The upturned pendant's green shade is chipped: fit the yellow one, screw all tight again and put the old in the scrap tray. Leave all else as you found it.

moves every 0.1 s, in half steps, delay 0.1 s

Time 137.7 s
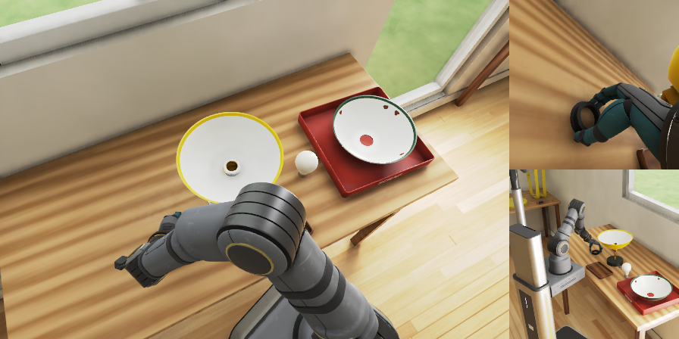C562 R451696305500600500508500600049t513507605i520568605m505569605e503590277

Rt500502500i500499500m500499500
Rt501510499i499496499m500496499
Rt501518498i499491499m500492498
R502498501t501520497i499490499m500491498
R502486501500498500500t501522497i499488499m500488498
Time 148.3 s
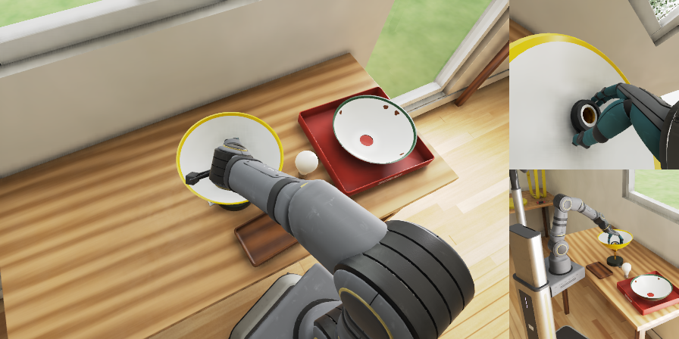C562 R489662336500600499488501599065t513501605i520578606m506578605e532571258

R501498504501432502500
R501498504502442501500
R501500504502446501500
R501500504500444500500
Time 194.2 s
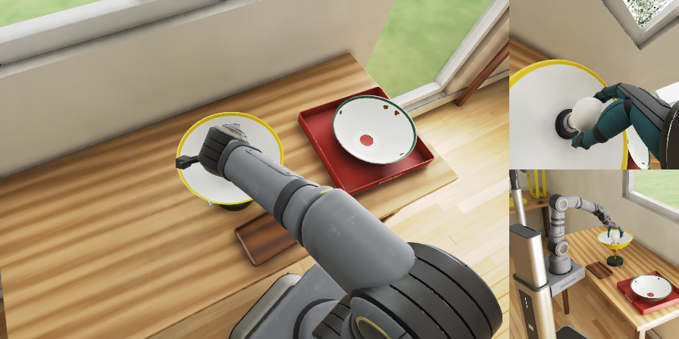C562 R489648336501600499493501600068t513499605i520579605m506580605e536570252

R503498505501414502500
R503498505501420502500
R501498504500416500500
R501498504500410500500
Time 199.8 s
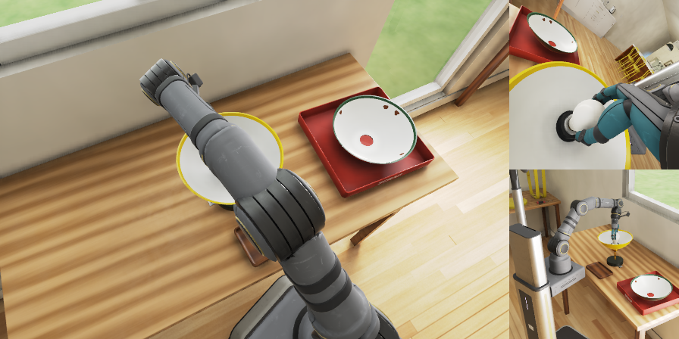C562 R489649337500600500592500460052t512506604i520570605m506571605e507590282

R501498498500504500500
hold
Rt501517498m499492499
Rt501512500i499495500m500494500
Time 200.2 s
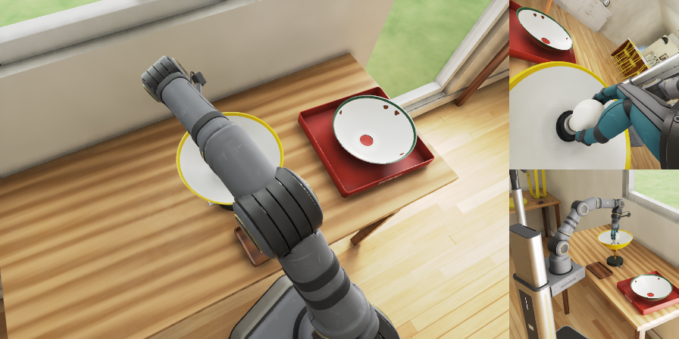C562 R489649337500600500591500458052t512506604i520570605m506571605e507590282

Rt500504500i500498500m500498500
R500498500500496500500t499499500i500501500m500501500
R500500500500494500500t499499500i500501500m500502500
R500500500500490500500t499498500i500502500m500502500
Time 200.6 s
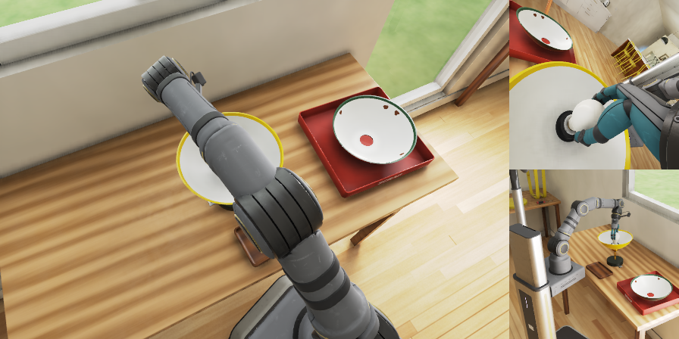C562 R489649337500600500591500459055t513504604i520572605m506573605e507590282

R500500500500476500500t499498500i500503500m500503500
R500498500500456500500t500494500i500507500m500506500
R502498501500420500500
R502498501500388500500t501496500
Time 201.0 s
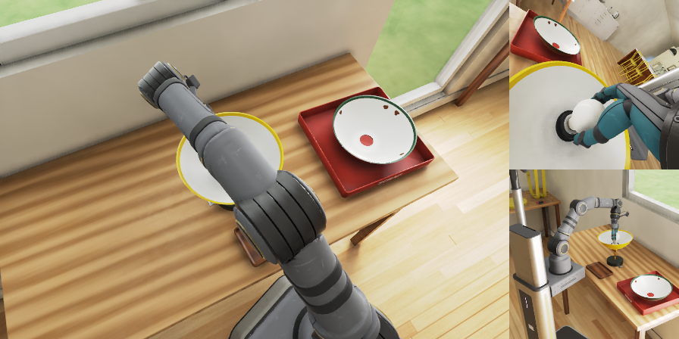C562 R489649337500600500598500480066t512500605i521578606m506578605e508587278

R500498500500366500500m499502500
R500498500500358500500
R500498500500356500500t500501500
R500500500500356500500
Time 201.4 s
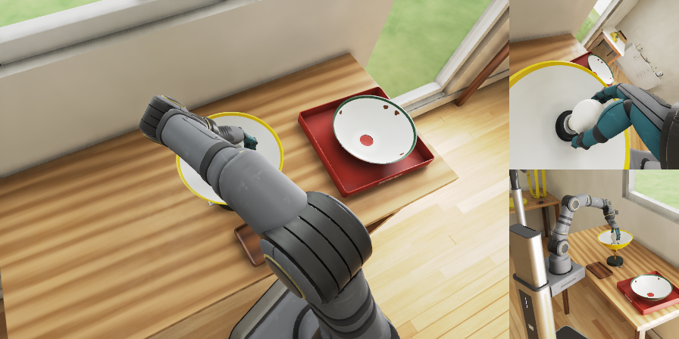C562 R489649337500600500583500556069t513498604i520579606m505580605e519576266

R500500500500356500500
R501500498502358501500
R501498498502370501500
R502498501499382502500
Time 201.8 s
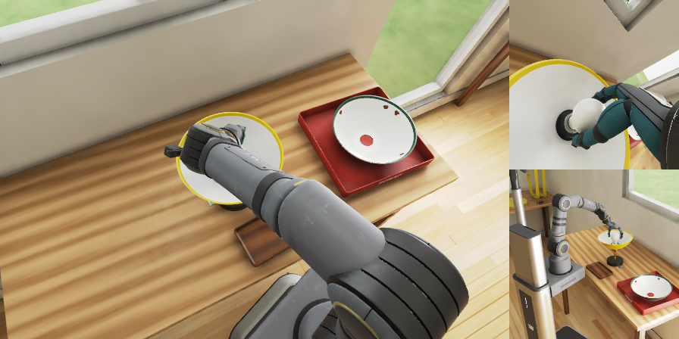C562 R489649337500600500516500599068t513499605i520579606m505580605e533571255

R501498502499396502500
R501498504499408502500
R501496504501416502500
R503498505501422502500
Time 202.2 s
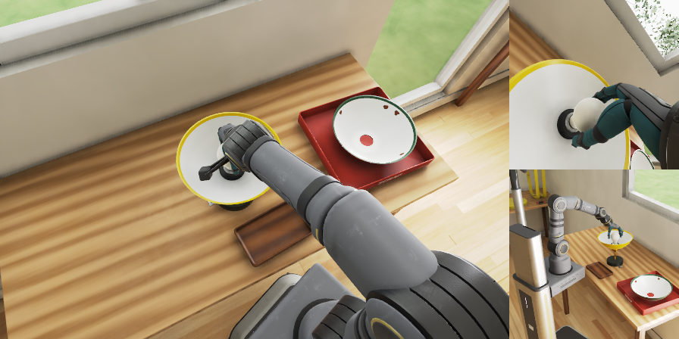C562 R489649336501600499460501592068t513499605i520579606m505580605e537570252

R503498505502418501500
R501500504502412501500
R497498503501406502500
R497496503501394502500
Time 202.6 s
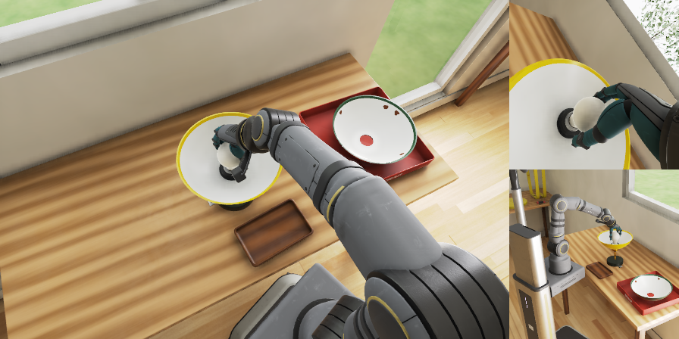C562 R489649337501600499422501562068t513499605i520579606m505580605e536571256

R497496503501378502500
R499498504499364502500
R499500502499356502500
R499502502498354501500
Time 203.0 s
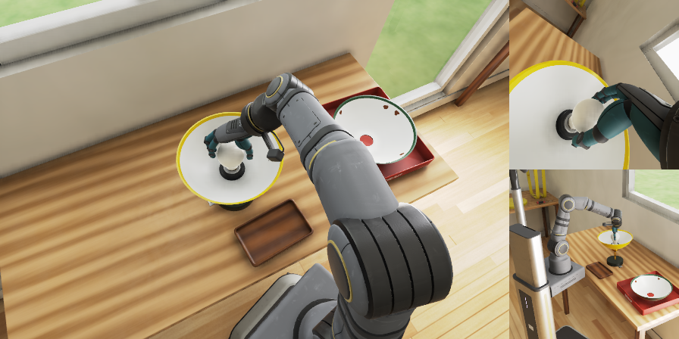C562 R489648337500600501400500493068t513499605i520579606m505580605e527575269

R500502500498354499500
R500502500498354499500
R502502501498354499500
R502502501498368499500
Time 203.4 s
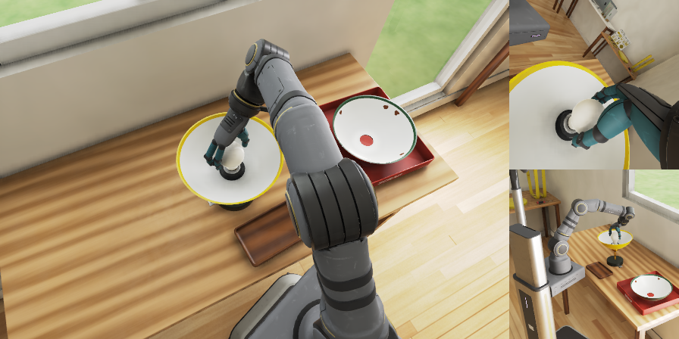C562 R489648337500600501439500421068t513499605i520579606m505580605e520586285

R502500501498390499500
R500500500498426499500
R500500500500460500500
R500500500501484498500
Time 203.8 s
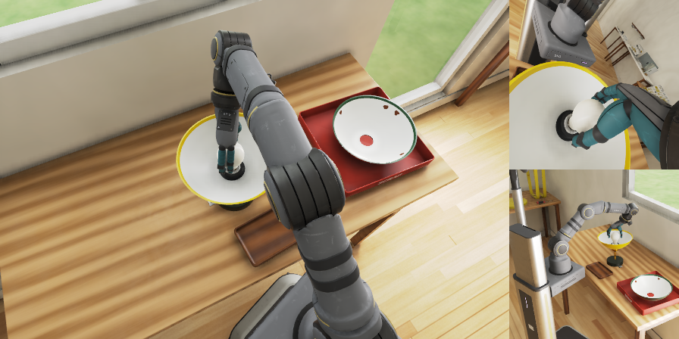C562 R489649337499600499486499401068t513499605i520579606m505580605e516593291

hold
hold
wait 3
R500502500
hold
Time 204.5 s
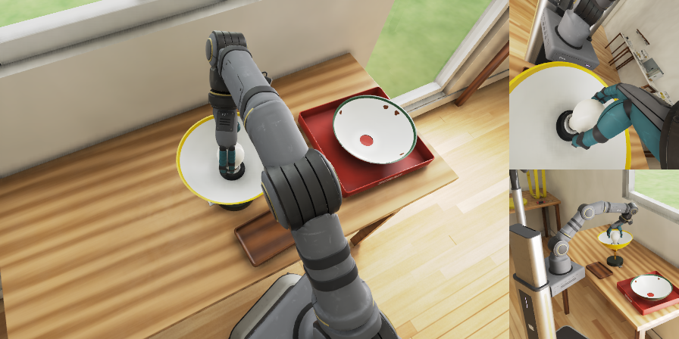C562 R489649337500600500488500401068t513499605i520579606m505580605e515593291

hold
hold
hold
Rt500506500i500495500m500494500
R500500500500504500500t500512500i500489500m500488500
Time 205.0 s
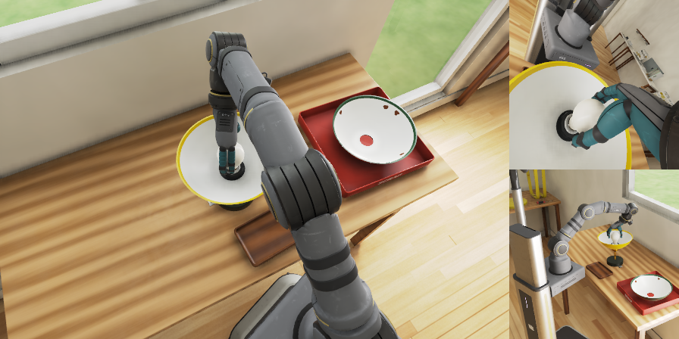C562 R489649337500600500488500401066t513500605i520578606m505579605e515593291

R500500500500518500500t500512500i500489500m500488500
R500500500500538500500t500501500i499500500m500499500
R499500502500574500500t500507500i499499500m500498499
R499500502500608500500t501515499i499496500m500495499e530452458
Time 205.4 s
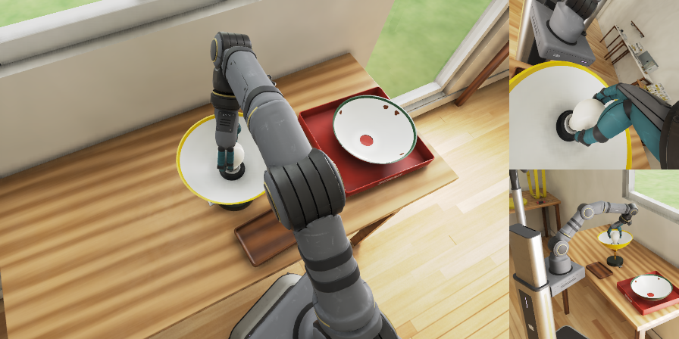C562 R488649337500600500470500405055t512506605i520573606m505573605e517591290

R500498500499632502500t502520498i499492499m500492498
R500498500499642502500t502517499i499492500
R500498500499642502500t502520497i499489499m500489498
R500496500500642500500
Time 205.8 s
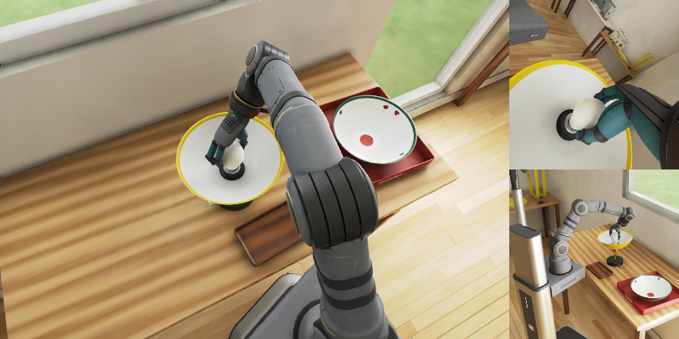C562 R488649337500600500407500463051t513508605i520571605m505571605e524580279

R501496498500642500500m500490499
R501496498502642501500
R501496498502634501500
R502498499500624500500
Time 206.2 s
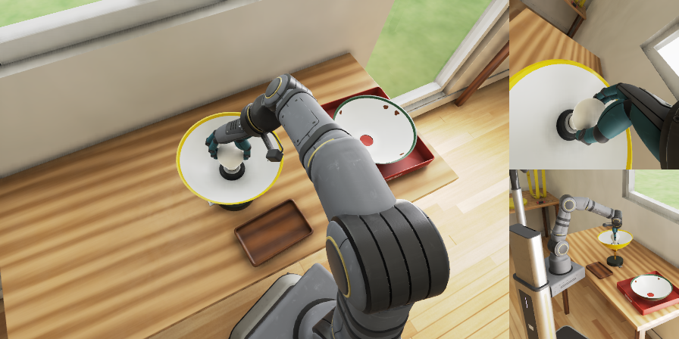C562 R489650337500600500406501534051t512508604i520571605m505571605e532572261

R500498500500610500500
R500498500502596501500
R498496499502584499500
R498496499502578499500
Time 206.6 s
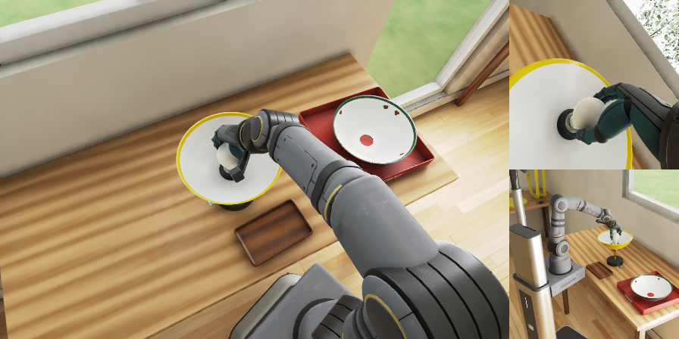C562 R489650337500600499442501581051t512509604i520572605m505572605e537570253

R498496501501578498500
R498496501501582498500
R499496502502586499500
R499496502502598499500
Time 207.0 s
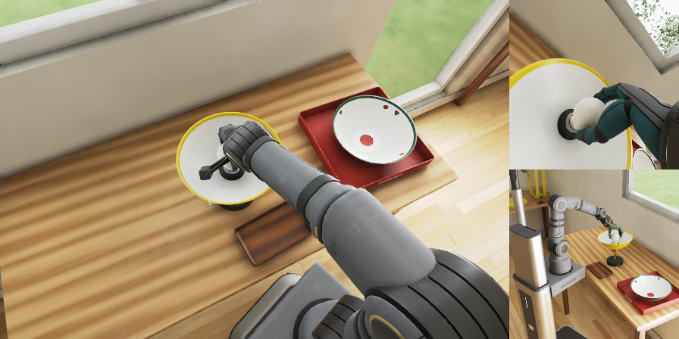C562 R489650337499600499484501599051t512509604i520572605m505572605e536570253

R499496504503614497500
R499496504501630496500
R499496504501640496500
R499496504501644496500
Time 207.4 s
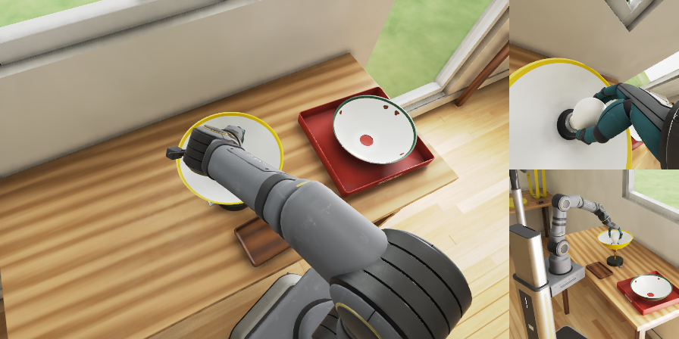C562 R489650337499600499552501586051t513508604i520572605m505571605e527573260

R499496502501644496500
R499496502501644498500
R501496502499644498500t504520497
R502496501499632498500
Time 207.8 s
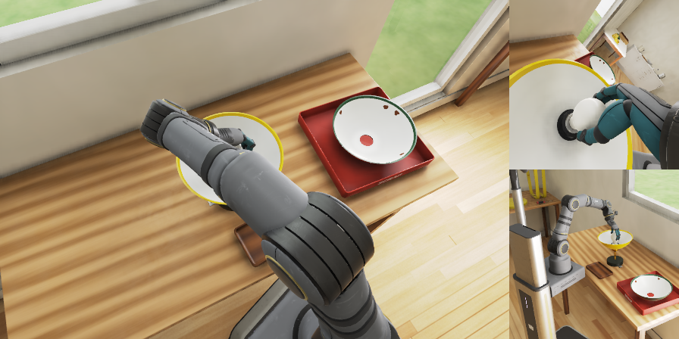C562 R488650337499600500598501519051t509508604i521571605m506571605e513581272

R502494501499612498500t509520498
R501494502499580498500t514519498
R500494506500548500500t518519498i497489499m499490498
R502496507
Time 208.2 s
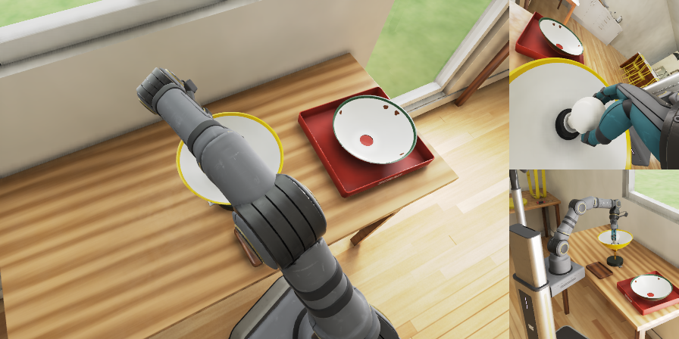C562 R488650336500600500595500468049t504510604i522571605m506571605e507589280

Rt519519498
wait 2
Rt509510500i498494500m499495499
R504494507t499500500i501500500m500499500
R502492507t499499500i500501500m500501500
